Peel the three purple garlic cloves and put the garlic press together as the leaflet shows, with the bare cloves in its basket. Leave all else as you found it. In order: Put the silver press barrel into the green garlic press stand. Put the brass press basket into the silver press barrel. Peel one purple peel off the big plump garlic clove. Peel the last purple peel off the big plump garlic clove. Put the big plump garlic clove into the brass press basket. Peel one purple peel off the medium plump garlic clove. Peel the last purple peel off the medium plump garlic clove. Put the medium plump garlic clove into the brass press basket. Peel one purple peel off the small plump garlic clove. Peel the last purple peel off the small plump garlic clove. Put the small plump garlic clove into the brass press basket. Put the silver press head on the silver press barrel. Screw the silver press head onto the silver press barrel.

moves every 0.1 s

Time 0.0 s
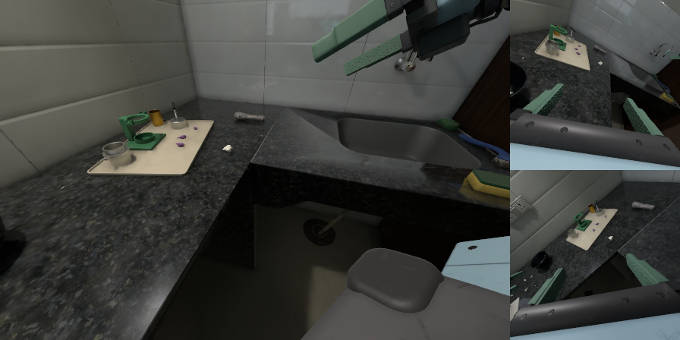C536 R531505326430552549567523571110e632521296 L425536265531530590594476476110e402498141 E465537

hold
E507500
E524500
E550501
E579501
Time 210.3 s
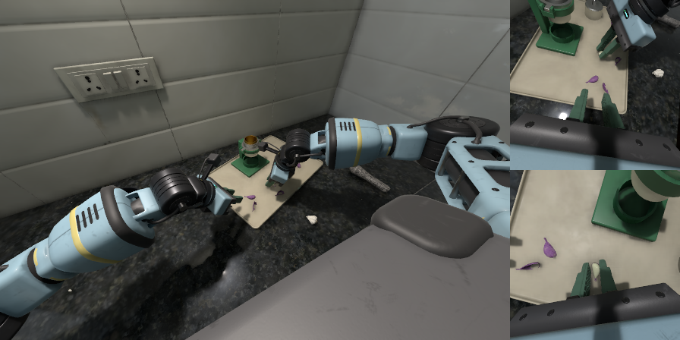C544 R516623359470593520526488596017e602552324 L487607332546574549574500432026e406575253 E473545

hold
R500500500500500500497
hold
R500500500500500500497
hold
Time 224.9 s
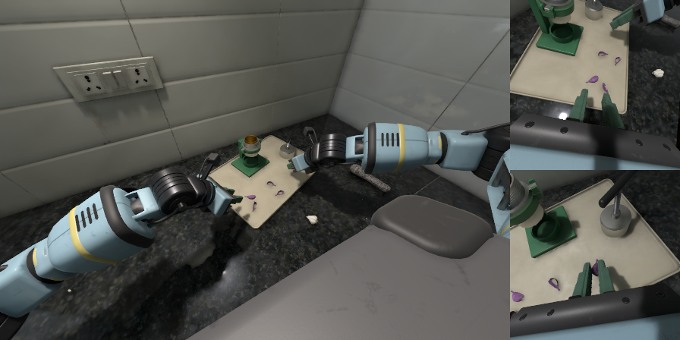C544 R537616374467578552584499554013e620548312 L487607331546574549574500432026e406575253 E473545

R487496488500481502500 L501500501497498497500
R487496487501481502500 L502500503493496493497
R487497486501481502500 L503500504490494491500
R486497486501481503500 L504500504488493489500
R486497487502481504500 L504499505487492488500
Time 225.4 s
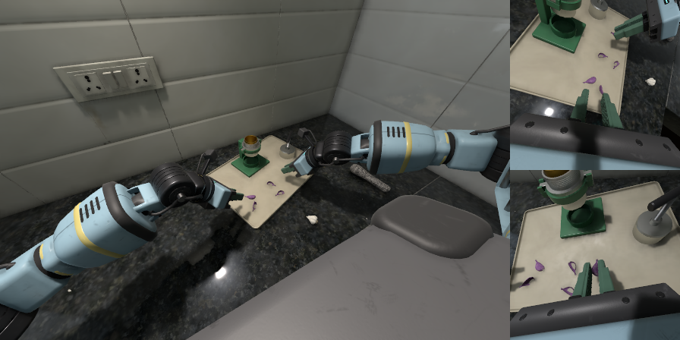C544 R530614367447576537560502580013e622547310 L488607333551574543578481440023e408577253 E473545

R486497486503481505500 L504499505487492488500
R486497486503482505500 L504499505488492489500
R487498487503483505500 L504499505488493489497
R487498487504483507500 L504499505487493488500
R487498488504482508500 L503499505487492488500
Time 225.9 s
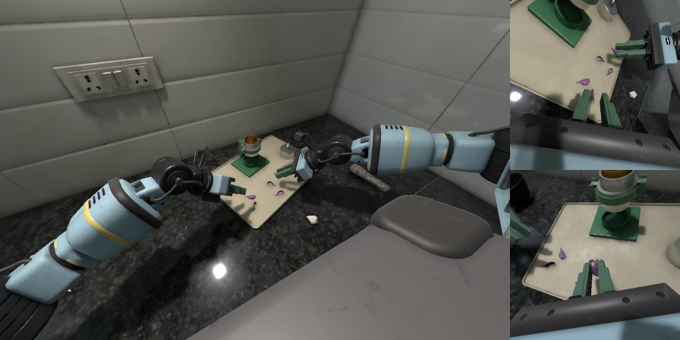C544 R523612359430568521530501596013e622548310 L490606335562570534577451460020e412579255 E473545

R488497488505483509500 L504499505488492488500
R488497489505484509500 L504498505488493488497
R489498489505484510500 L504498505487493488500
R489498489504484511500 L504498506487492488500
R489498490504485511500 L505499506488492489500
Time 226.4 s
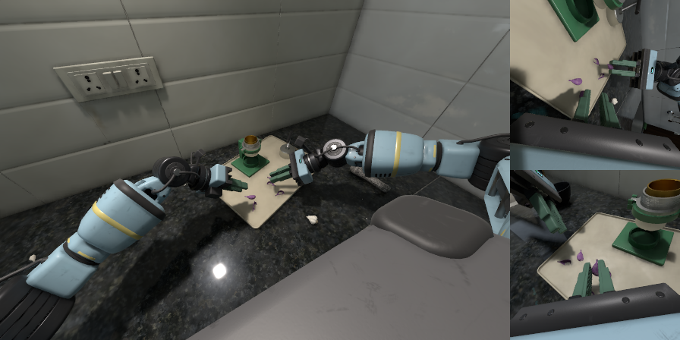C544 R516611353415553502499496600013e621554310 L492605338573562528567428485017e417582256 E473545

R490497491505485512500e493511504 L504499506488492489497
R490497491505485512500e491512505 L505499506488493488500
R491498491505486512500 L506499506488493488500
R491499491504486513500 L508501507487492489500
R492498492504487513500 L510501508488493489500
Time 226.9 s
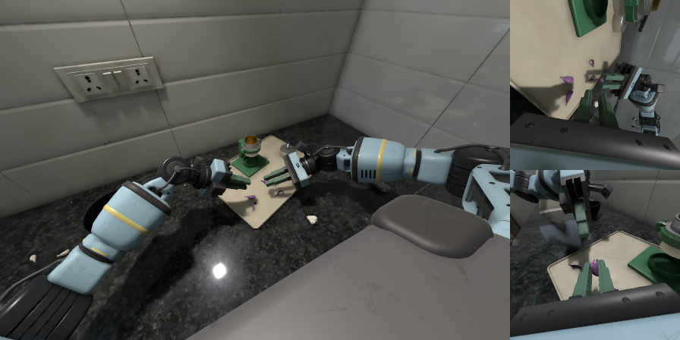C544 R511610348408533481475485596013e616562313 L496605342582551527550414512014e422585256 E473545

R494498493504489510500 L512504507492495492500
R496499495503492507500 L513505505495497495500
R498499497501496504500 L508503503
hold
hold
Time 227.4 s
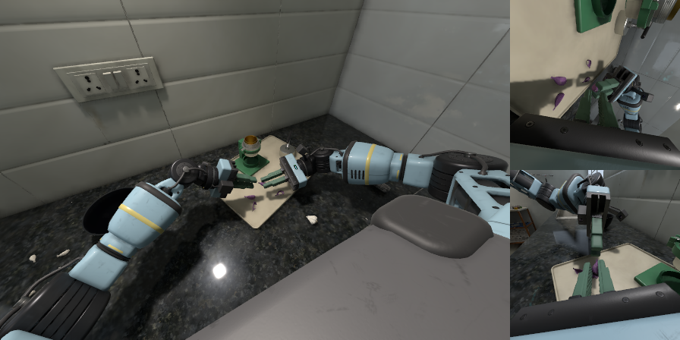C544 R509609346407523471466478591013e612567314 L500607344585546526541412522014e427587258 E473545

R499500500
hold
hold
L506502500499500502500
L511503500498500503500
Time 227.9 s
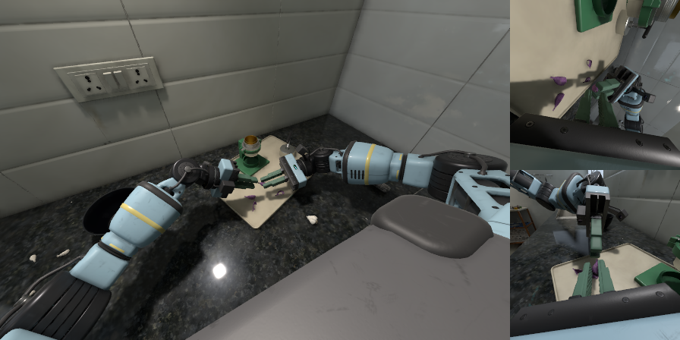C544 R509609346407523471466478591013e612567314 L502607344584548526543413523014e427586258 E473545

L511503501
L508504502
hold
hold
L500500500
L500500500500500501486
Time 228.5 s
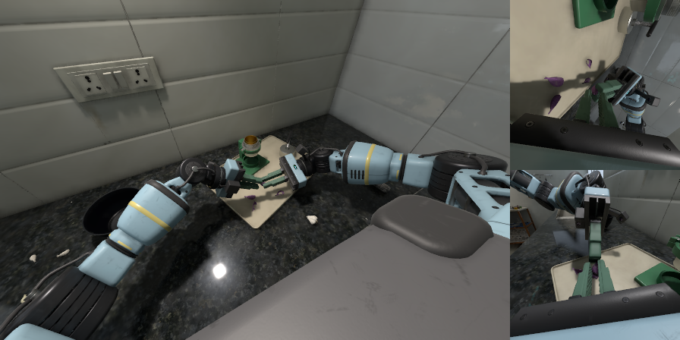C544 R509609346407523471466478591013e612567314 L504609345583549526544413523014e430586260 E473545

hold
L500500500500500500500
hold
hold
R500500500500500500508
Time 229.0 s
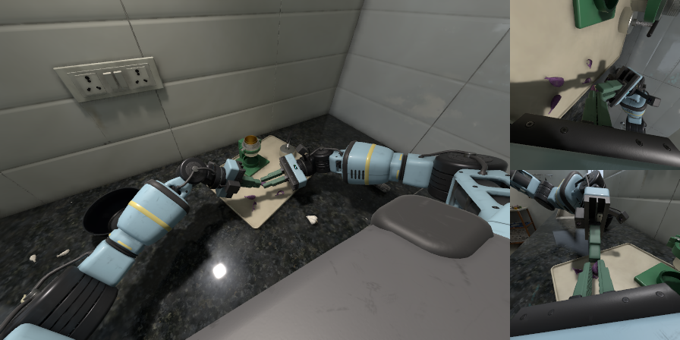C544 R509609346407523471466478591012e612567314 L504609345583550526544413524000e430586260 E473545

hold
hold
hold
hold
R500500500500500500514
hold
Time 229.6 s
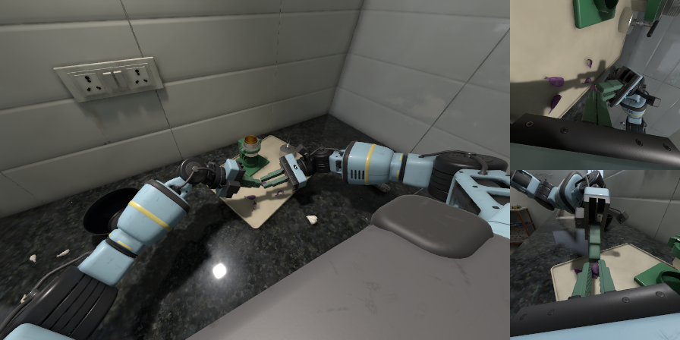C544 R509609346407523471466477591022e612567314 L504609345583550526544413524000e430586260 E473545

hold
hold
hold
hold
R499502500501501499500 L500501500497498499500
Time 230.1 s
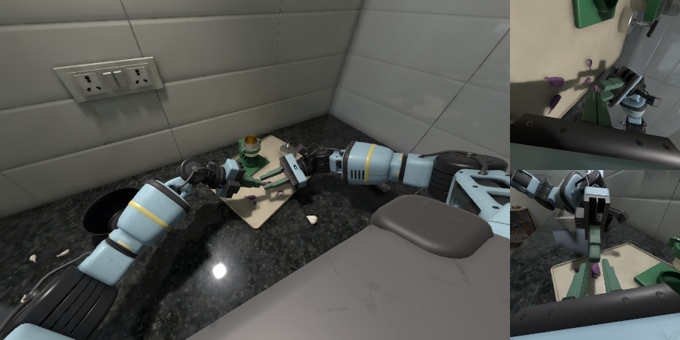C544 R509609346407523471466477591026e612567314 L504609345583549526544413524000e430586260 E473545

R499504500502502497500 L499502500494497498500
R499505499502503495500 L498503499492496498500
R498506500503504493500 L498504499491495498500
R498507500503504492500 L497505499489493497500
R497507500504505492500 L497505499487493496500
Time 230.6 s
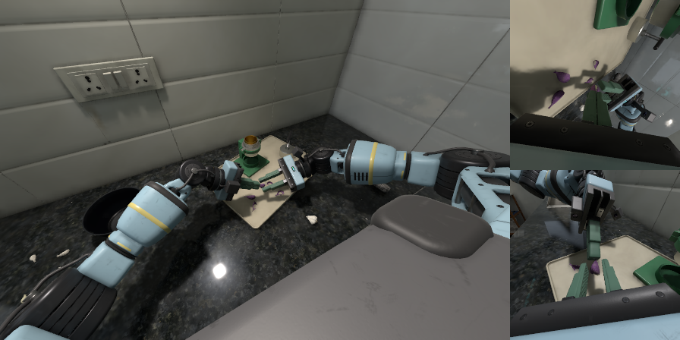C544 R508612346409534478469477592026e614565314 L504610344583550526538417540000e429586259 E473545

R497508499504506492500 L497505499486493496500
R498508499504506492500 L497506499486492497500
R499508500504505491500 L497506499486492497500
R498507500503505491500 L497505499487493497500
R498507500503505493500 L497505499488494497500
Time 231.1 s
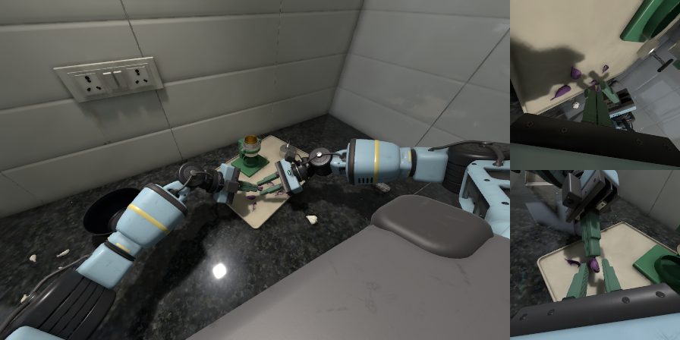C544 R507617346414550491475474593026e615560314 L502614344583550524524429567000e429587259 E473545

R498506499503504494500 L497505499490495497500
R499505499503503494500 L498504500492495498500
R499503500502503496500 L498502500493496498500
R500502500501502498500 L499501500
hold
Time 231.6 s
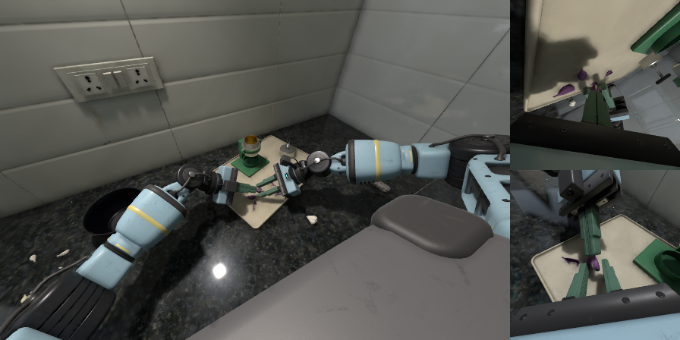C544 R506619346418557497478472594026e614557316 L501615344583550524516437576000e429587258 E473545

R500500500
hold
R500500500500500500474
R500500500
hold
hold
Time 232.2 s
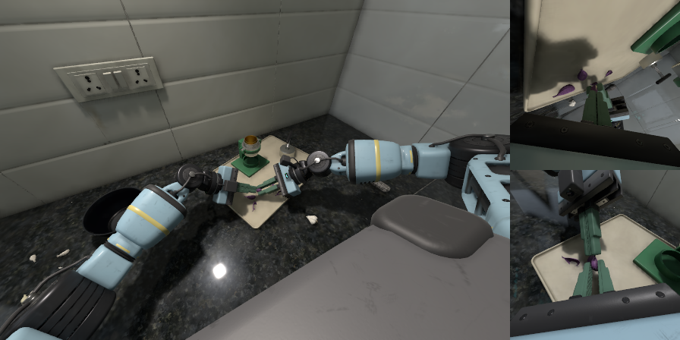C544 R506619346418557497478472594012e614557316 L501615344583550524516437576000e429587258 E473545

hold
hold
hold
hold
hold
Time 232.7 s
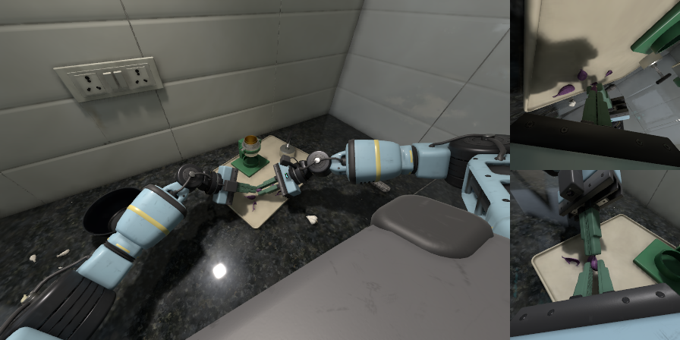C544 R506619346418557497478472594011e614557316 L501615344583550524517437576000e429587258 E473545

hold
hold
hold
hold
hold
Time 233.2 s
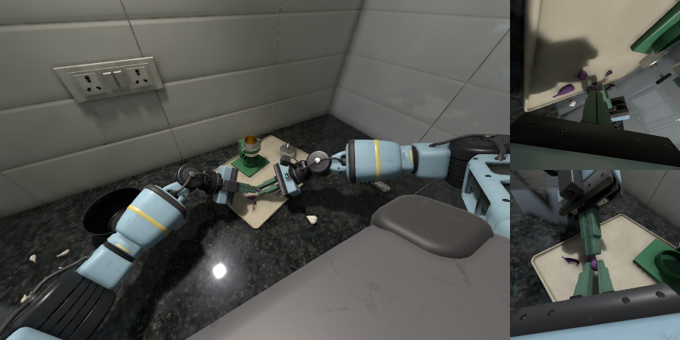C544 R506619346418557497478472594011e614557316 L501615344583550524517437576001e429587258 E473545

R500500500500500500516
hold
hold
hold
hold
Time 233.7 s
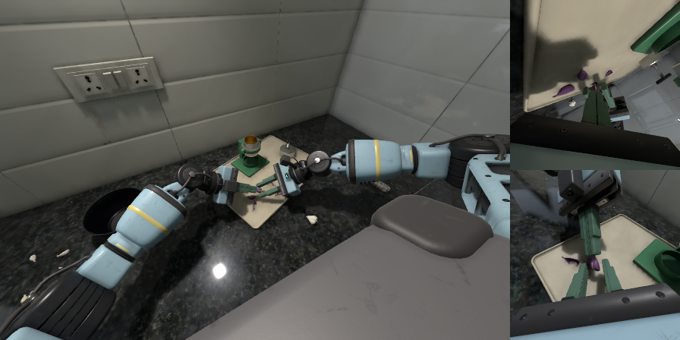C544 R506619346418557497478472594027e614557316 L501615344583550524516437576000e429587258 E473545

hold
hold
hold
hold
hold
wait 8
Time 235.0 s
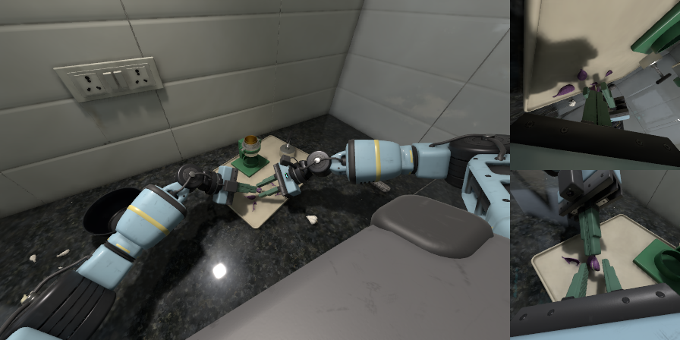C544 R506619346418557497478472594027e614557316 L501615344583550524516437576000e429587258 E473545

hold
hold
hold
hold
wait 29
R500501500498498498500 L501501500501501501500
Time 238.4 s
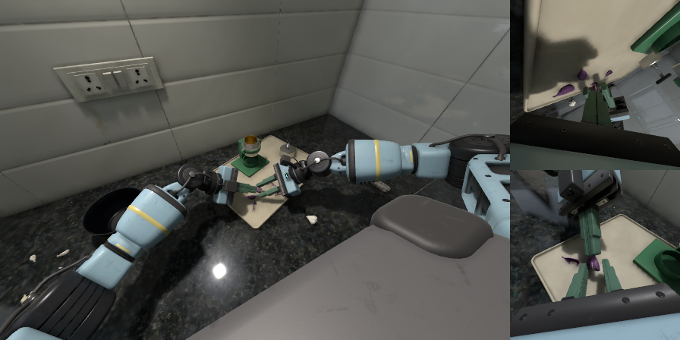C544 R506619345418557497477473594027e614557316 L501615344583550524517437576000e429587258 E473545

R501502500496496495500 L501502500502502501500
R502502501495495493500 L502503501503503501500
R503502501495494491500 L502503501504503501500
R504502501494493490500e487492510 L502503501505503501500
R503503501493493490500e485493511 L502504500505503502500
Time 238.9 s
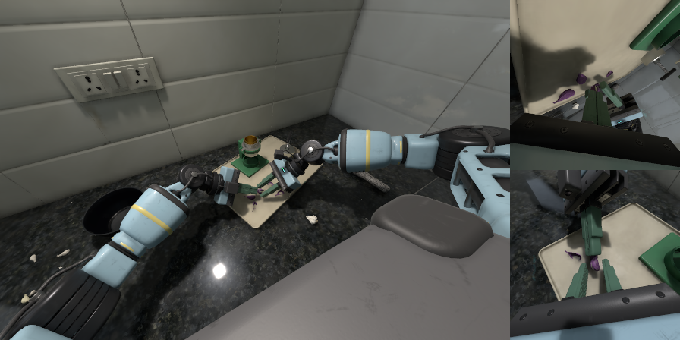C544 R508620346429568482464487592027e609555320 L502617344583550523522432570000e431587259 E473545

R503504501493493489500 L503504500506504502500
R503504501493492489500 L503505501506504502500
R503502501493492489500 L503504501505504501500
R503503501493493489500 L502504501505504502500
R502503501494493490500 L502503501505504502500
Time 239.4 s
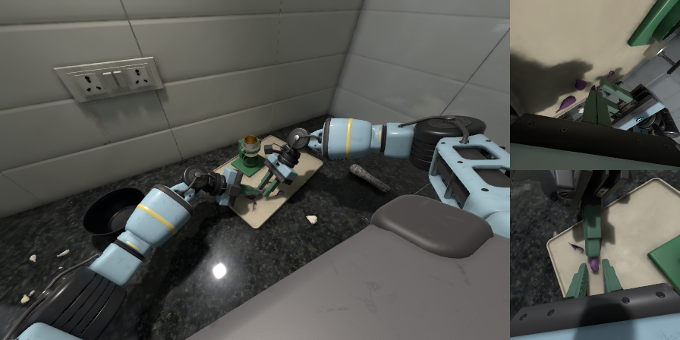C544 R509622346447577464451507587027e599553325 L503619344583551521530426561000e433587260 E473545

R502502501495493491500 L502503501505503501500
R502502501495495493500 L502503501504503501500
R502502501496496494500 L502503500503502501500
L501501500
hold
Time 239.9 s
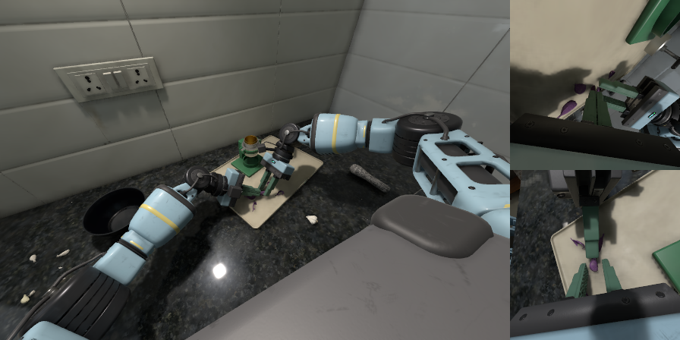C544 R510622347458579455446518582027e591553329 L504620345583551521533424556000e435587260 E473545

R500501500500500499500
hold
R500500500
hold
R500500500500500501497
hold
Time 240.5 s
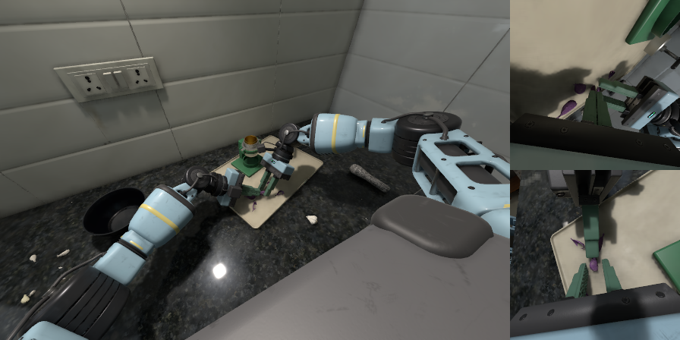C544 R510623347458579455446518582026e591553329 L504620345583551521533424556000e434587260 E473545

R500501499500500500500
R500501499500500500497
hold
R500500500500500500497
hold
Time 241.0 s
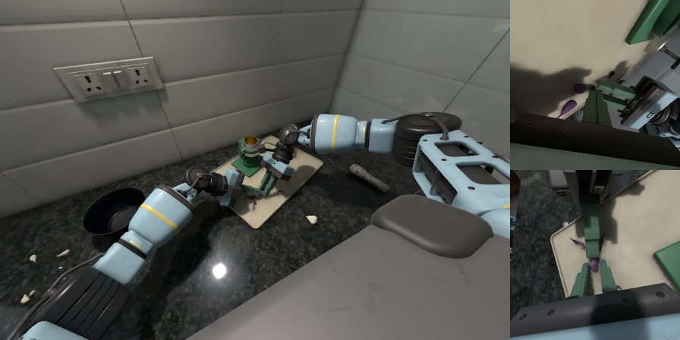C544 R510623347458579455446518582018e591553329 L504620345583551521533424556000e434587260 E473545

R500500500500500500497
hold
R500500500500500500497
hold
R500500500500500500497
hold
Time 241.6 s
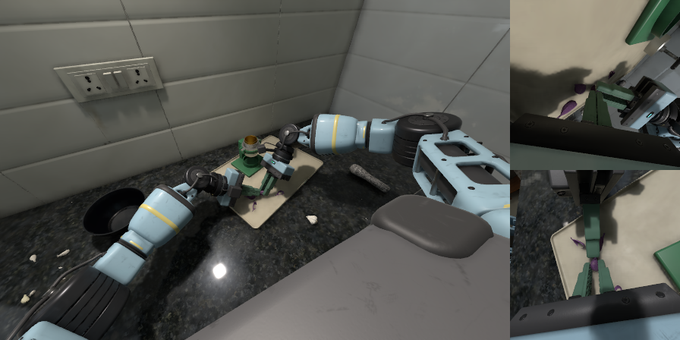C544 R510623346458579455446518582013e591553329 L504620345583551521533424556000e434587260 E473545

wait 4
L500500500500501500512
hold
L500500500500500500500
hold
L499500499
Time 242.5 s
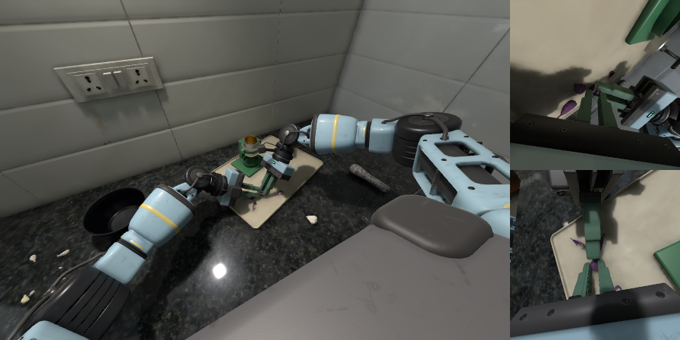C544 R510623347458579455446518582013e591553329 L504620345583551521533424556012e435587260 E473545

L496498498
L493495496
L490493495
R500498501 L489491495
R501493504 L488489495
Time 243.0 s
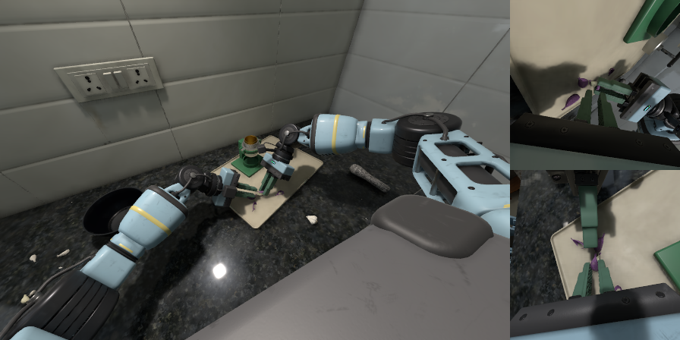C544 R510623347458579455446518582013e591553329 L500617343583551521533424556012e429587258 E473545

R501488507 L490490496
R498486510 L495494498
R496487510 L499498499
R497492506
R499498502
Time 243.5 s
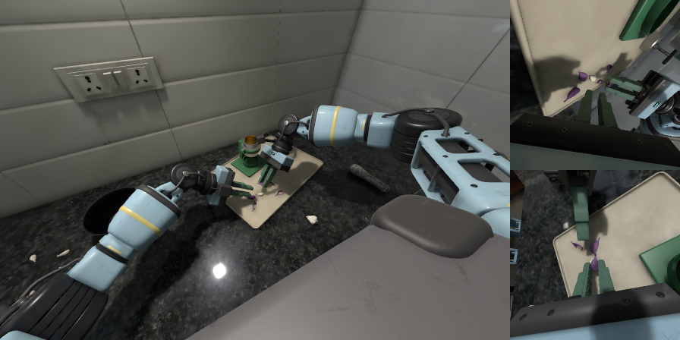C544 R509617351458579455446518582013e590551329 L498614341583551521533424556012e426587257 E473545

hold
hold
R496503504503503503500
R492506509506506506500
R491509513508508508500
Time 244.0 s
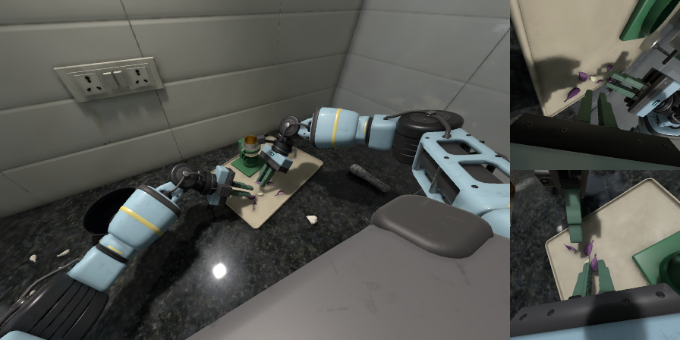C544 R507618353451579462450510586013e591552329 L498614341583551521533424556012e426587257 E473545

R490510514508508509500e507504497
R491512512506506506500
R493512509503504503511
R496508505
hold
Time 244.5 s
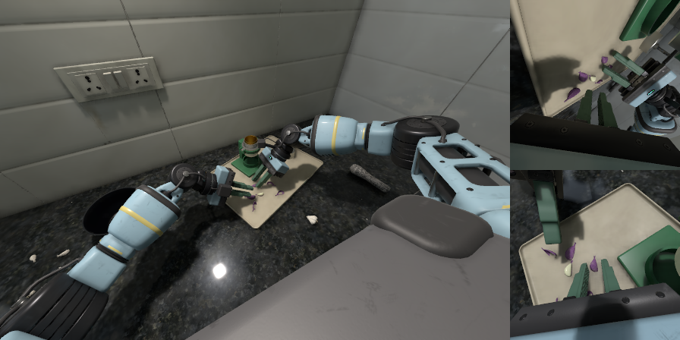C544 R503623358442577472456500590024e591554328 L498615341583551521533424556012e426587257 E473545

hold
R501501500
hold
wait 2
R503492497500501502500
R507485492499503504500
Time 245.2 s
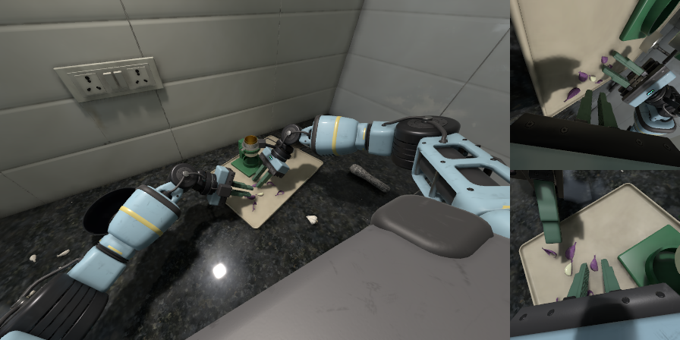C544 R504623358441576472457500590024e593554328 L498615341583551521533424556012e426587257 E473545

R511487483497506507500
R512494476496508510500
R511498477496508510500
R509498482497506507500
R504499490498503504500
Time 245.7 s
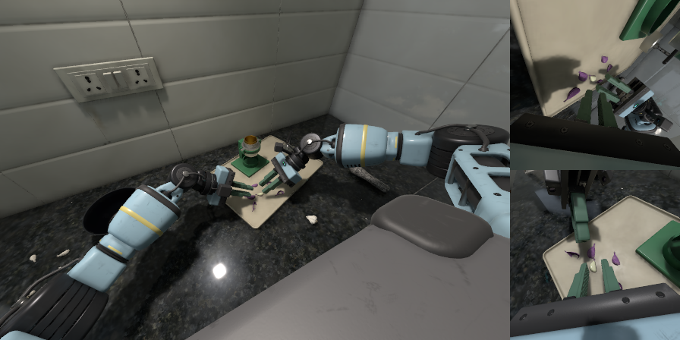C544 R510619348428565477469500595024e608555320 L498614341583551521533424556012e426587257 E473545

R501499497
hold
hold
R499501499505499501500
R498502497510498503497
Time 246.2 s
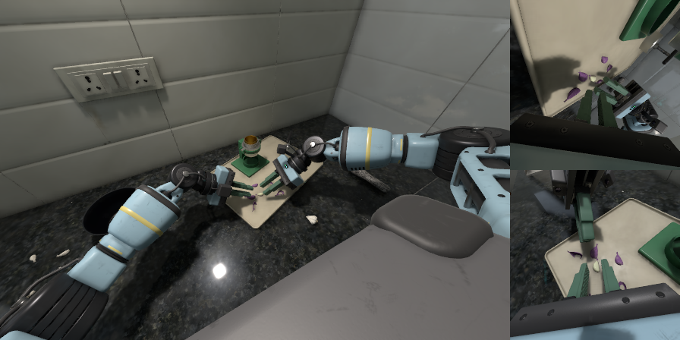C544 R510619346426564479469495595024e610555319 L498614341583551521533424556012e426587257 E473545

R498502496514497504500
R498502496517496504500
R498502496517496504500
R497503497515497504500
R497505499509498503500
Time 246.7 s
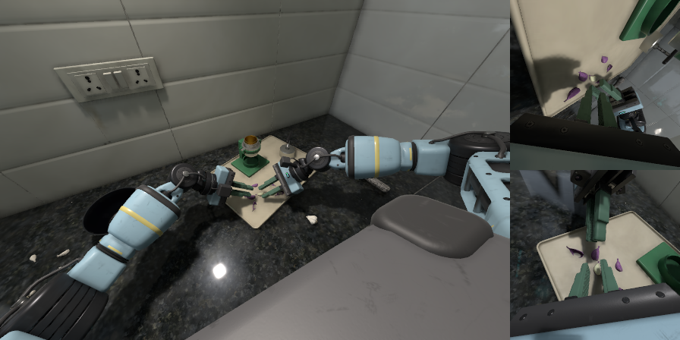C544 R509620345423563492464466587021e614556316 L498614341583551521533424556012e426587257 E473545

R497507501505499501500
R498505501
hold
hold
R500501500500500500497
R499502500
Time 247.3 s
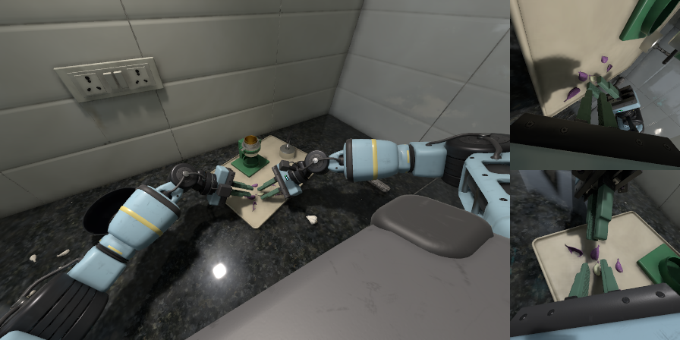C544 R508622345422563494464464586018e613557316 L498614341583551521533424556012e426587257 E473545

hold
R500501500500500500497
hold
R500501500500500501497
hold
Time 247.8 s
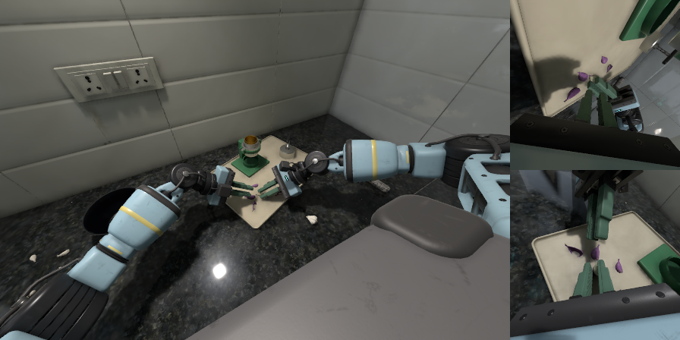C544 R508623345422562494464464586012e613557316 L498614341583551521533424556012e426587257 E473545

R500500500500500500497
hold
hold
hold
R500500500500500500497
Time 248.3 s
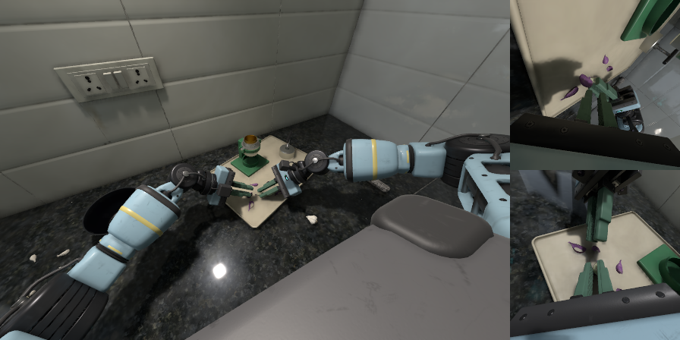C544 R507622345422562494464463586010e613557317 L498614341583551521533424556012e426587258 E473545

hold
hold
hold
hold
hold
